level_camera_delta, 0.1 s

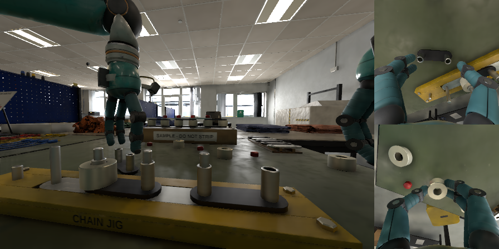R 259 44 149, 1 100 1, -35 -1 94, 30, tips 0 -24 145, 12 23 146, -12 23 146. L -125 45 264, -1 100 1, 71 1 -70, 82, tips 0 50 145, 12 -49 146, -12 -49 147. Base. Camera 101, 0 5 100, 100 0 0

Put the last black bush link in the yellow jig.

R436485499500501501485t500511496i500491497m500491497 L499500499500500500501t500500500i500500500m500500500 B500500500
